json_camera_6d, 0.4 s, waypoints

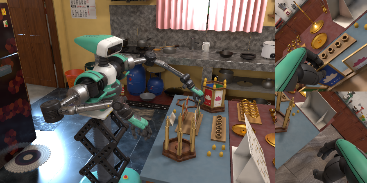R 16 227 1223, 1 92 40, 100 1 -5, 34, tips 15 22 124, 24 71 125, 6 71 125, -10 40 66, -21 39 60. L 458 96 1864, 5 92 39, -91 -11 39, 0, tips 16 -43 123, 21 -58 125, 5 -57 123, -10 -40 66, -22 -39 59. Base. Camera 1031, -2 -92 -40
{"right": {"position": [0.016, 0.227, 1.223], "rotation": [0.050, -0.401, 0.915, 0.999, 0.008, -0.051], "gripper": 0.034, "thumb": [0.015, 0.022, 0.124], "index": [0.024, 0.071, 0.125], "middle": [0.006, 0.071, 0.125], "ring": [-0.010, 0.040, 0.066], "little": [-0.021, 0.039, 0.060]}, "left": {"position": [0.458, 0.096, 1.864], "rotation": [-0.403, 0.374, -0.835, -0.914, -0.110, 0.391], "gripper": 0.000, "thumb": [0.016, -0.043, 0.123], "index": [0.021, -0.058, 0.125], "middle": [0.005, -0.057, 0.123], "ring": [-0.010, -0.040, 0.066], "little": [-0.022, -0.039, 0.059]}, "base": [0.000, 0.000, 0.000]}

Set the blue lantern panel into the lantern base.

{"right": {"position": [0.015, 0.227, 1.223], "rotation": [0.050, -0.401, 0.915, 0.999, 0.008, -0.051], "gripper": 0.035, "thumb": [0.015, 0.022, 0.124], "index": [0.024, 0.071, 0.125], "middle": [0.006, 0.072, 0.125], "ring": [-0.010, 0.040, 0.066], "little": [-0.021, 0.039, 0.059]}, "left": {"position": [0.436, -0.027, 1.786], "rotation": [-0.473, 0.357, -0.806, -0.880, -0.139, 0.454], "gripper": 0.000, "thumb": [0.016, -0.052, 0.120], "index": [0.021, -0.054, 0.124], "middle": [0.004, -0.053, 0.121], "ring": [-0.010, -0.041, 0.066], "little": [-0.021, -0.039, 0.059]}, "base": [0.000, 0.000, 0.000]}
